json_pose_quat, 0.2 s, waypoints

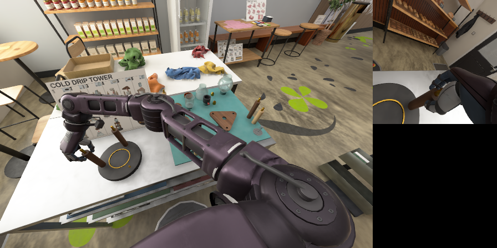R 469 204 957, -1 0 -100, -50 86 1, 22, tips 13 20 104, 20 54 105, 6 55 105, -8 34 55, -18 33 50. Base. Head -28 52. Camera 118 -35 1394, 55 -29 -78, -46 -89 0
{"arm": {"position": [0.469, 0.204, 0.957], "rotation": [0.004, 0.262, -0.965, -0.002], "gripper": 0.022, "thumb": [0.013, 0.020, 0.104], "index": [0.020, 0.054, 0.105], "middle": [0.006, 0.055, 0.105], "ring": [-0.008, 0.034, 0.055], "little": [-0.018, 0.033, 0.050]}, "base": [0.000, 0.000, 0.000], "head": [-0.481, 0.900]}

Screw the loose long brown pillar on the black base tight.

{"arm": {"position": [0.470, 0.205, 0.957], "rotation": [-0.002, 0.115, -0.993, 0.002], "gripper": 0.005, "thumb": [0.013, 0.030, 0.102], "index": [0.019, 0.052, 0.104], "middle": [0.005, 0.053, 0.103], "ring": [-0.008, 0.034, 0.052], "little": [-0.017, 0.033, 0.048]}}
